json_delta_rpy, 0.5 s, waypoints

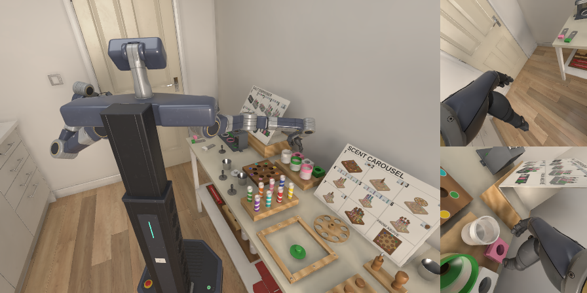R 402 -690 119, 15 -29 -95, 89 45 0, 62, tips 15 8 125, 24 85 125, 6 85 125, -10 40 66, -21 39 60. L 352 367 325, 0 0 -100, -100 0 0, 96, tips 15 12 123, 21 -106 124, 4 -106 125, -13 -107 122, -28 -104 102. Base. Camera -736 -350 803, 86 8 -51, 8 -100 -4

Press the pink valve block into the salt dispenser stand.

{"right": {"position": {"x": -2.9, "y": -16.3, "z": -22.0}, "rotation": {"roll": -0.9, "pitch": -0.2, "yaw": 0.5}, "grip": 0.66, "thumb": {"thumb_x": 0.1, "thumb_y": -0.7, "thumb_z": 0.0}, "index": {"index_x": 0.0, "index_y": 0.2, "index_z": 0.0}, "middle": {"middle_x": 0.0, "middle_y": 0.1, "middle_z": 0.0}, "ring": {"ring_x": -0.1, "ring_y": 0.1, "ring_z": 0.7}, "little": {"little_x": 0.6, "little_y": 0.0, "little_z": -0.6}}, "left": {"position": {"x": -0.1, "y": -0.2, "z": 0.3}, "rotation": {"roll": 0.0, "pitch": -0.1, "yaw": 0.0}}, "base": {"forward": -0.2, "left": 0.0, "turn_left": 0.0}}
